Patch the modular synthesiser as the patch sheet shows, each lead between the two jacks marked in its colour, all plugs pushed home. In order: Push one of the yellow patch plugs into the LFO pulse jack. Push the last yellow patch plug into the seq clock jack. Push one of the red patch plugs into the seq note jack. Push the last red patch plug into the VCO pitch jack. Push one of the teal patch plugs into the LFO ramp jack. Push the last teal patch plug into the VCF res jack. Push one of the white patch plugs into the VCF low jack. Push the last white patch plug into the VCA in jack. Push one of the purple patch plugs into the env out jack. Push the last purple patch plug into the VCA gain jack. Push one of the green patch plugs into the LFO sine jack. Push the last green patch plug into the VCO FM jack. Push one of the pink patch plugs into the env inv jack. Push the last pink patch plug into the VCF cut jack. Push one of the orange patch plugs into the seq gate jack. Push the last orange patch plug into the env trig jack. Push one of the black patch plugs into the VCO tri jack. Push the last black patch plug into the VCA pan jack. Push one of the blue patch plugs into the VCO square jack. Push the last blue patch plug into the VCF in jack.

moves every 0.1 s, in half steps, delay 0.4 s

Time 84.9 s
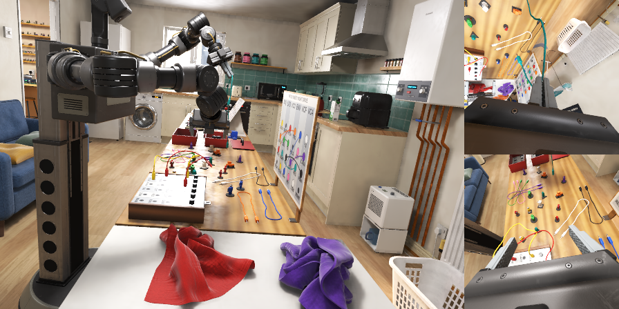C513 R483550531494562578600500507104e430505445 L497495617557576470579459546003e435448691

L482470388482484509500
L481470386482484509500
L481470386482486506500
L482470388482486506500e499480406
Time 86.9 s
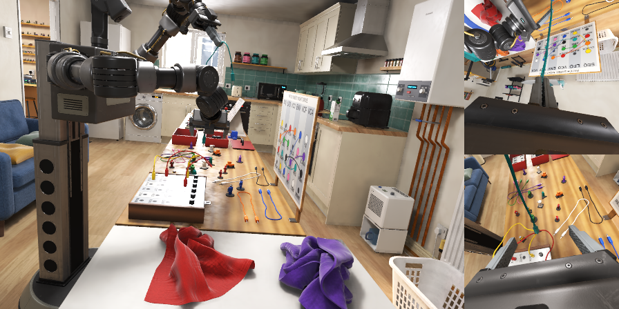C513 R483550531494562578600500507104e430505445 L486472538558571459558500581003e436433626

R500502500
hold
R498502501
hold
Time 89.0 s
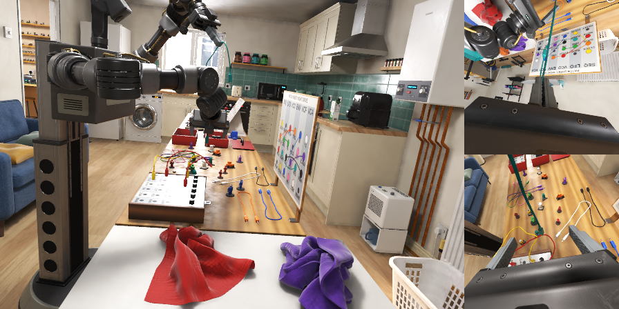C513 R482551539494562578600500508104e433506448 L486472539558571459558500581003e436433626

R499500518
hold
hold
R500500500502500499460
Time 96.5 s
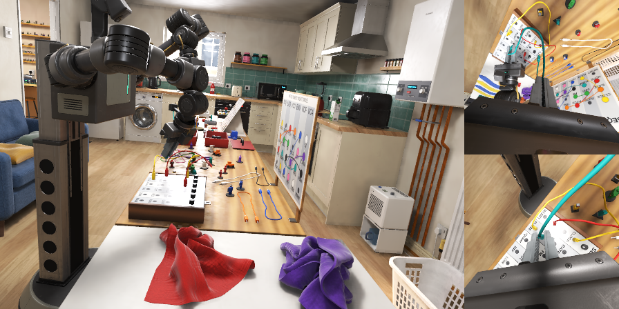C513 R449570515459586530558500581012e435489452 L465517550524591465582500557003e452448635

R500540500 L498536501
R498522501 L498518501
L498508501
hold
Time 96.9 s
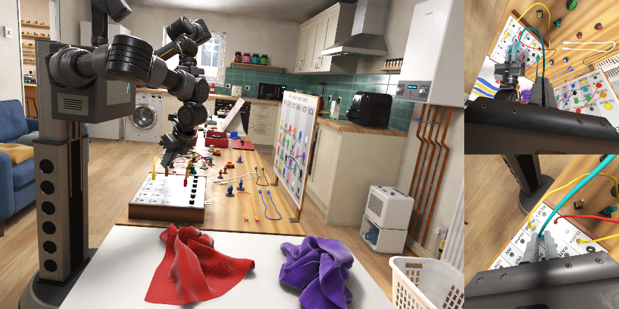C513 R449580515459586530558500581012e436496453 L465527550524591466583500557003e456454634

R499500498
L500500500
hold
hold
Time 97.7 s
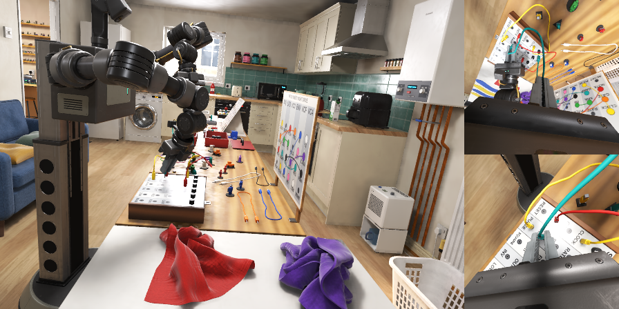C513 R448583515459586530558500581012e437498453 L465530550524591466583500556003e457455634

hold
hold
hold
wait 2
R500502500498500501500
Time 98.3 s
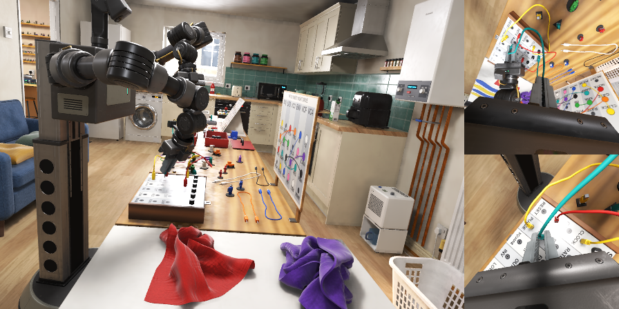C513 R448583515459586530558500581012e437498453 L465530550524591466583500556003e457455634

R500506500
R501510502
R501512502
R500514500
R500514500
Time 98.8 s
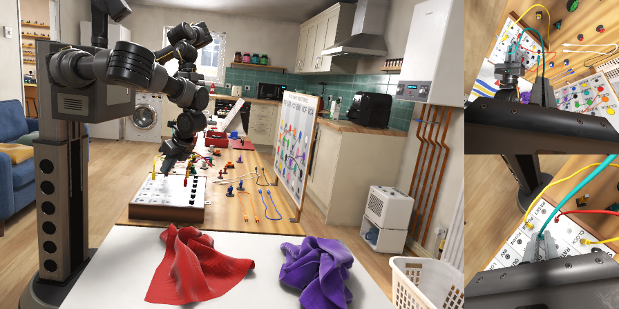C513 R448583515459586529558501581012e437498454 L465530550524591466583500557003e457455634

R500516500
R500518500
R500522500
R500524500
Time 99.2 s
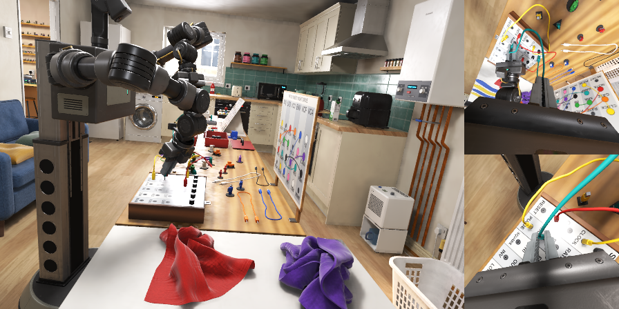C513 R449586515458586529558501581012e438500454 L465530550524591466583500556003e457455634

R500524500
R500526500
R500522500
R500518500e503502500
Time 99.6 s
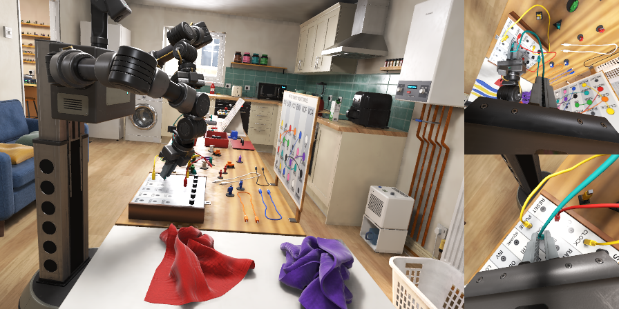C513 R449588515458586529558501581012e438501455 L465529550524591465583500557003e457455634

R500508500
R500500500
R500498500499500498500
hold
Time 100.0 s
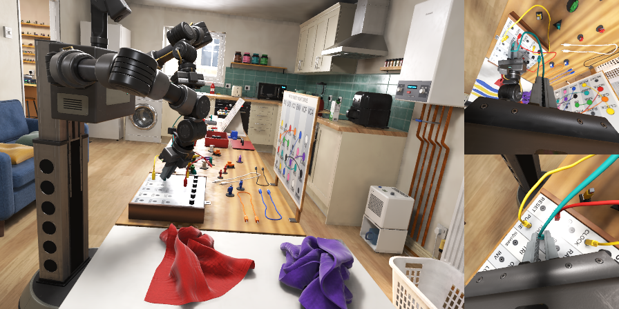C513 R449589515458586529558501581012e438502455 L465529550524591465583500556003e457455634

hold
hold
hold
hold
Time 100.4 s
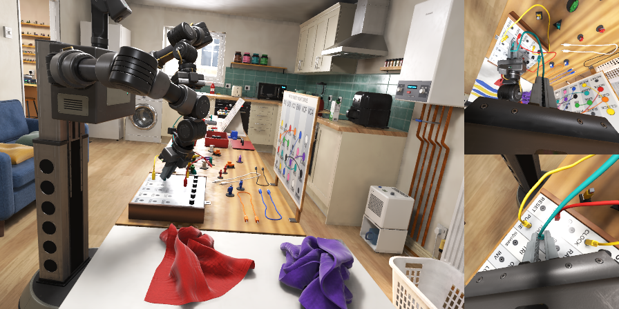C513 R449589515458586529558501581012e438501455 L465530550524591466583500556003e457456634

hold
hold
hold
hold
hold
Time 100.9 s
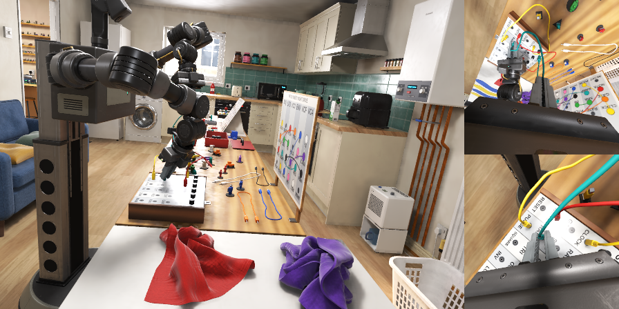C513 R448589515458586529558501581012e438501455 L465530550524591466582500557003e457455634

hold
hold
hold
hold
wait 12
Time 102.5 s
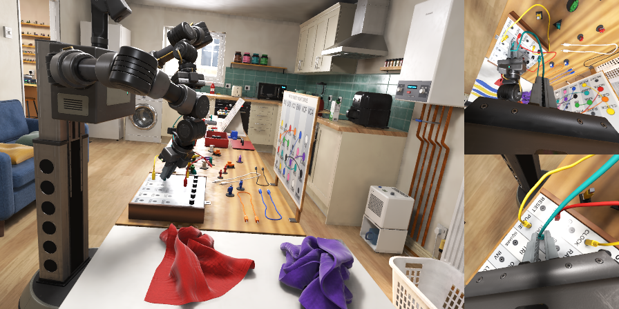C513 R448589515458586529558501581012e438501455 L465530550524591466583500557003e457455634

hold
hold
hold
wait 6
R500498500500500500510
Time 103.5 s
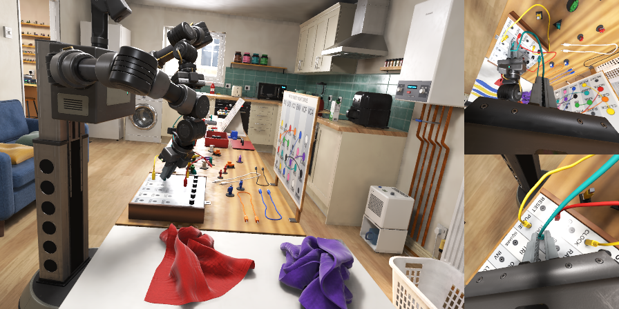C513 R448589515458586529558501581012e438501455 L465530550524591466583500557003e457455634

R500498500500500500507
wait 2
R500498500
R505488496
R511474492
R519458485
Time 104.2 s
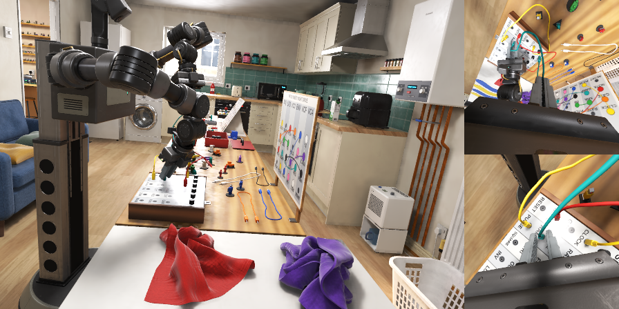C513 R449589515459586529558501581019e438501455 L465530550524591466583500557003e457455634

R524444485
R527428482
R528416484e494432509
R540414503500508500500e499426518
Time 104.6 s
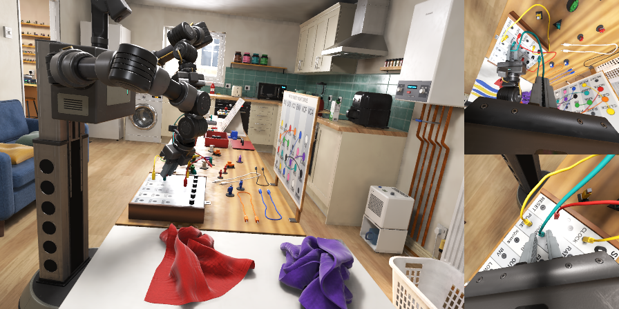C513 R451584513459586529558501581019e438498454 L465530550524591466583500557003e457455634

R555422529500518500508e510440533
R565444559500530500500
R569468578500534500516
R562488578500534500500
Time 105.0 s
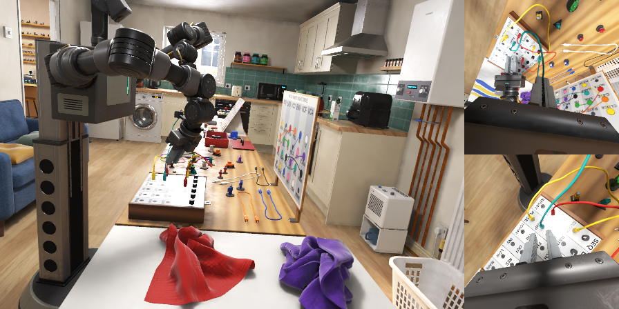C513 R456570511459586530560501580019e437486456 L465530550524591466583500556003e457455634

R554494567500530500509
R539494551500524497500
R528494537500516497500
R516496521502510499500
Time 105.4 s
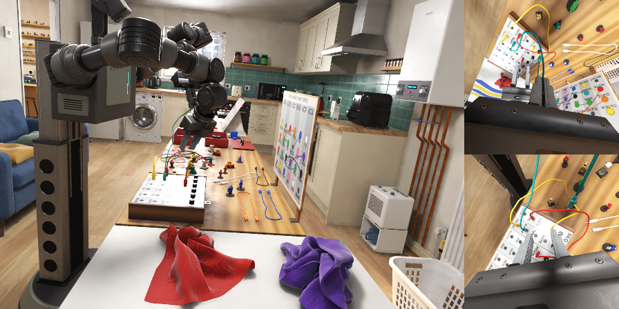C513 R469562524466586537575501567035e441484463 L465530550524591466582500557003e457455634

R507500510500504500500
R501500502
R500500500
hold
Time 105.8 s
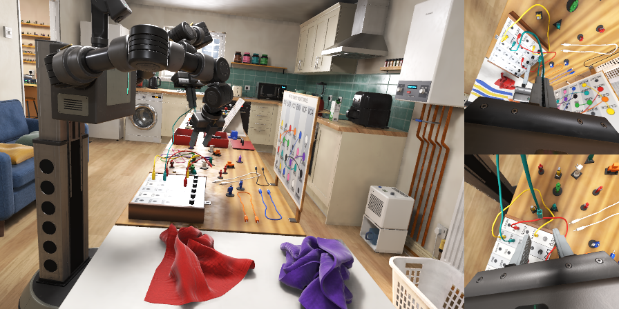C513 R475561532471587541582500557044e444486467 L465530550524591466583500557003e457455634

hold
hold
R491500512500500500495
R484500522500500500490
R475498534499500498500
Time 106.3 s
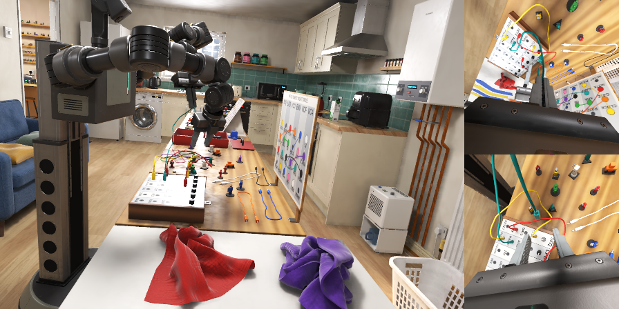C513 R475561532472587541582500557044e444486467 L465530550524591466583500556003e457456634

R473498538499500498496
R477498535499500498500
R482500526
R491500514
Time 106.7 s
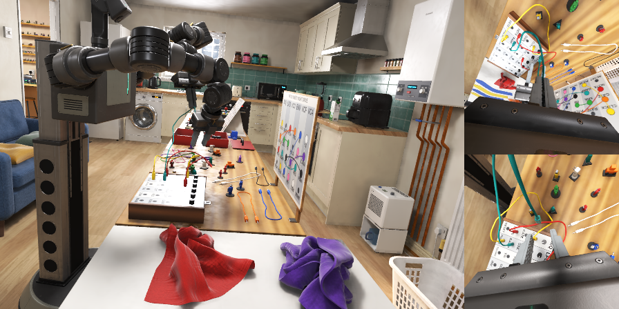C513 R473561535472587541582500557034e444487467 L465530550524591466583500556003e457456634

hold
hold
R500500500500500500470
hold
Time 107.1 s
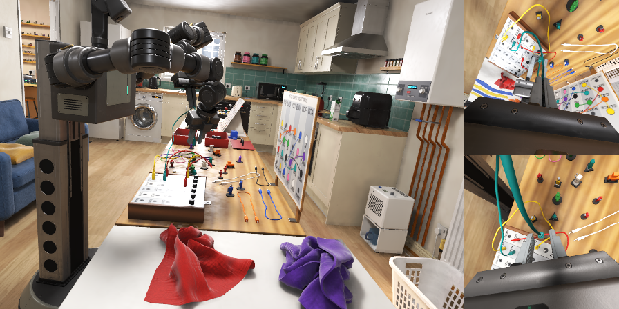C513 R469561541473587540582500557030e445488468 L465530550524591465583500557003e457456634

hold
hold
hold
hold
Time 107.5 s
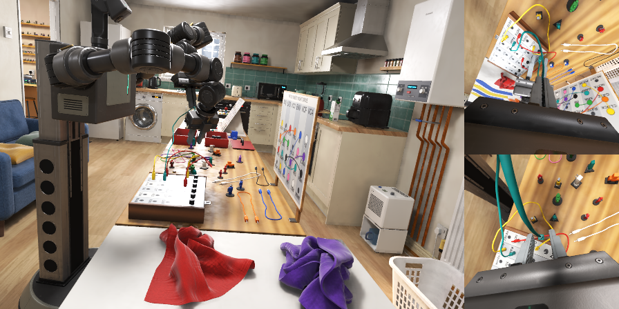C513 R469561541472587540582500557029e445488468 L465530550524591466583500557003e457456634

hold
hold
hold
hold
hold
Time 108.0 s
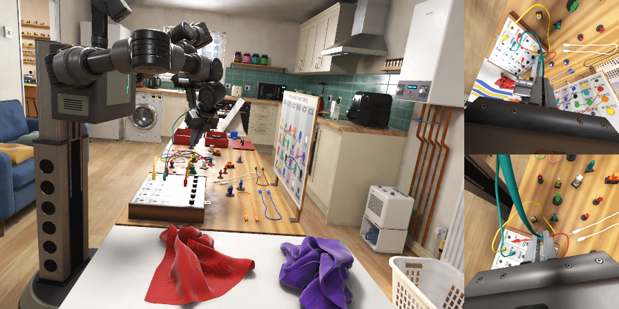C513 R469561541472587540582500557009e445488468 L465530550524591466583500557003e457456634

hold
hold
hold
hold
hold
hold
hold
L500500500500500500523
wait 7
R499500498 L498498501
R496500488 L496488505e492486506
R491498472 L493474510
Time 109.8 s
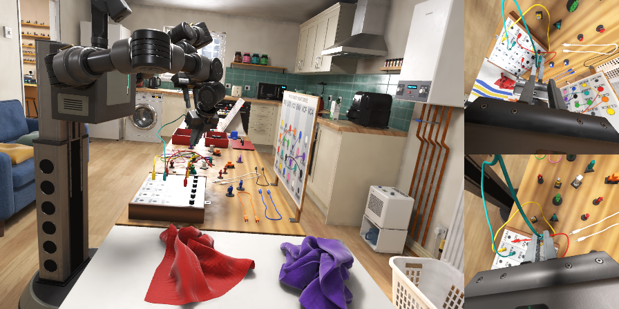C513 R469561541472587540582500557009e445488468 L465530550524591466583500557026e457456634

R484498449501500502500 L491466522500506500500
R479498433e464494447 L491470534504514502500
R475500414504500502500e453494438 L507508545508528504500
R469498400 L522558549513540508500
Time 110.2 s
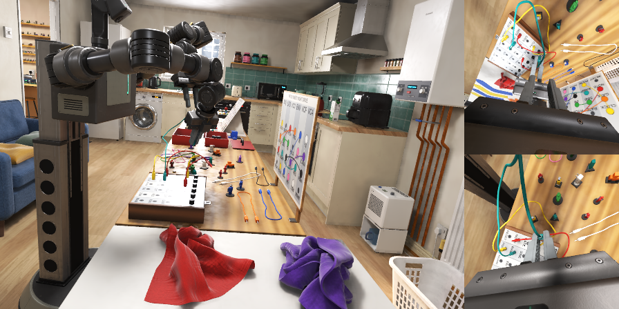C513 R469561538472587540582500557009e444488466 L465527551524591465582500557026e456453635

R468500389502500503500 L534596552516550508500
R466500383502500503500 L540604553518554507500
R466500383504500505500 L540606555518554504500e529556515
R463500385 L540604555520554503500e524548505
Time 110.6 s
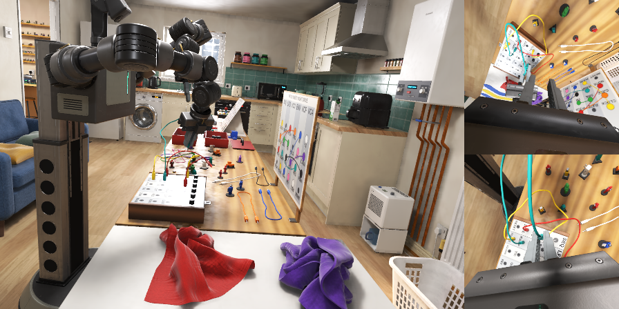C513 R464561523472586542583499556009e435487454 L465528559516593466591499542026e457455643

R467504390502498503500e445482461 L538604557520554500500e521544494
R469514400e454484469 L542604556519554498500e519546485
R477526417501500502500e466494478 L552602548518554497500e516544475
R482536433501500502500 L564596542518552497500
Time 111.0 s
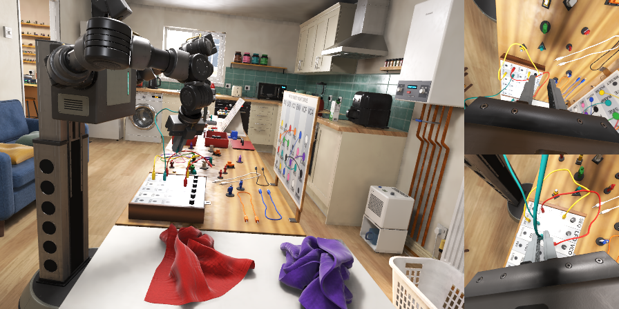C513 R457561501470585544583500556009e423487442 L473549569502597475600500508026e463467646

R487536452 L581586527516548495500
R491530464 L594572511515542494500
R494518482500500500500 L600558497511536492500
L602548488510532493500
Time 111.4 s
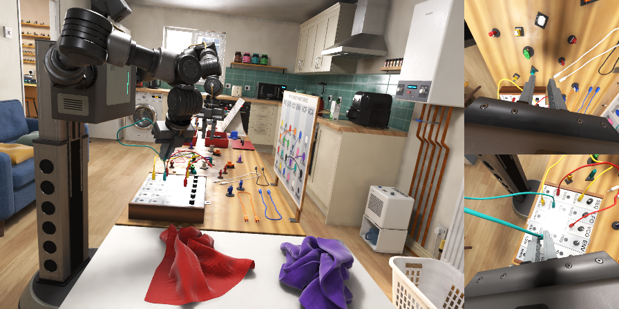C513 R452565484469584545583500556009e415486437 L483568579496599487596500473026e467476642

L593538487507526492500e497554417
L579532488505522494500e496562428
L561524491504516495500e495558444
L542518493505512496500e494552449
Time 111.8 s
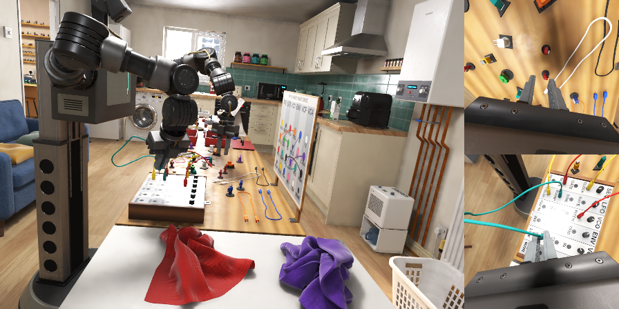C513 R451569479469583546582500557009e414488435 L501581579497600496586501449026e468485627

R500498500 L524508495
hold
L502498499499500498500
hold
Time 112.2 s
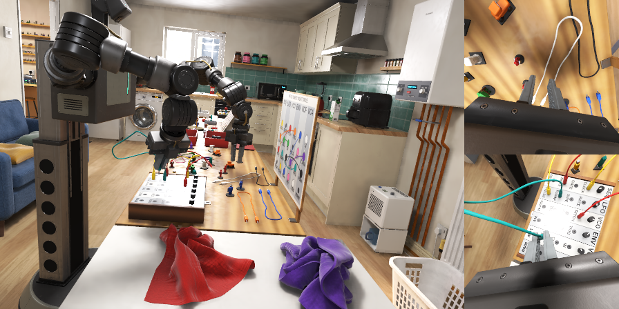C513 R451569479469583546582500557009e414488435 L514586578499600500579500439026e467496615

hold
L500500500
hold
hold
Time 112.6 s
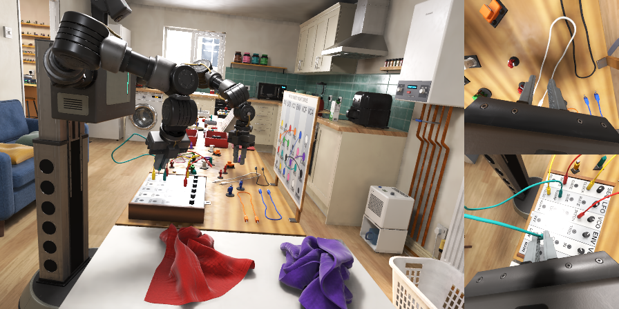C513 R451569479469583546582500557009e415487435 L515586577500600500579500438026e467497613

R500516500
R498534501
R498554501
R498562501
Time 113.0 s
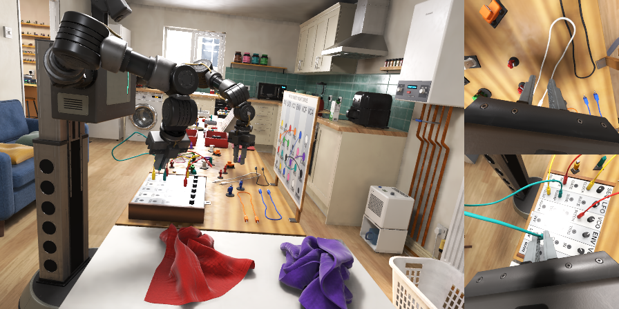C513 R451569479469583546582500557009e415487435 L515587577500600500579500438026e467497614

R498554501
R498540501
R500522500
hold
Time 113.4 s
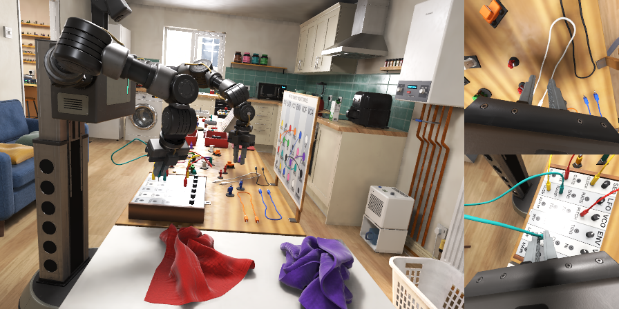C513 R451578479468583546582500557009e416492436 L515587577500600500579500438026e467497614

hold
hold
hold
hold
